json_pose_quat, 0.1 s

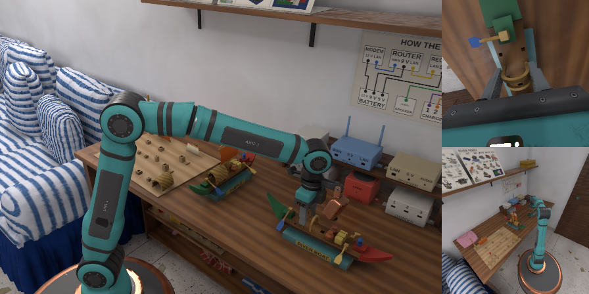R 531 -525 867, 0 -1 -100, 100 4 0, 49. Base. Camera -299 -938 1609, 63 61 -48, 69 -73 -1
{"arm": {"position": [0.531, -0.525, 0.867], "rotation": [0.003, 0.691, 0.723, -0.002], "gripper": 0.049}, "base": [0.000, 0.000, 0.000]}

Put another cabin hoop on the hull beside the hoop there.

{"arm": {"position": [0.531, -0.525, 0.864], "rotation": [0.003, 0.691, 0.722, -0.002], "gripper": 0.039}}
